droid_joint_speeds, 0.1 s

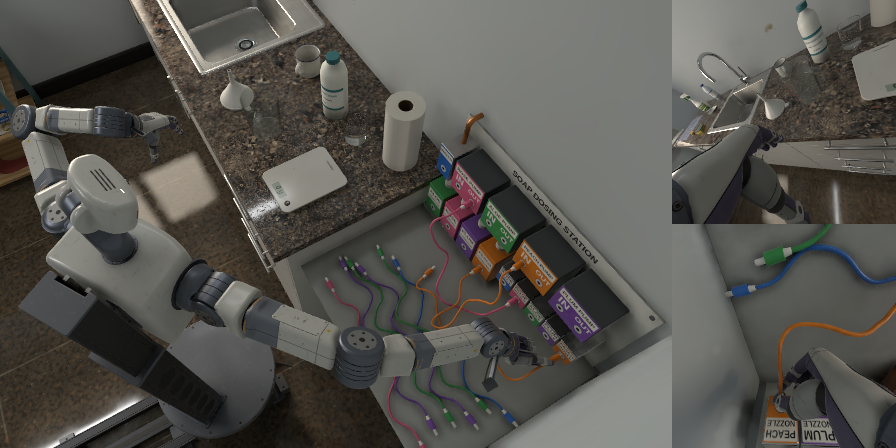R joints -9 96 -24 51 92 -28 -128, 351 -955 105, 30 -94 -17, 14 22 -97, 0, tips 15 38 125, 16 59 126, 6 43 74, -10 40 66, -22 39 59. L joints 94 60 -59 139 80 -103 74, 401 199 272, 0 0 -100, -100 0 0, 96, tips 15 12 123, 21 -106 124, 4 -106 125, -13 -107 122, -28 -104 102. Torso joints 626. Base. Camera -152 -688 1375, 42 26 -87, 47 -88 -4

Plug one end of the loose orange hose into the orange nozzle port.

[-0.01, -0.07, 0.16, -0.05, -0.11, -0.07, -0.04, 1.00, 0.010, 0.070, -0.019, 0.008, -0.059, -0.020, 0.003, 0.000, -0.024, 0.000, -0.001, -0.032, -0.009, 0.004, -0.014, 0.00, 0.00, 0.00, 0.00, 0.00, 0.00, 0.00, 0.00, 0.000, 0.000, 0.000, 0.000, 0.000, 0.000, 0.000, 0.000, 0.000, 0.000, 0.000, 0.000, 0.000, 0.000, 0.000, 0.000, 0.000, 0.000, 0.00]
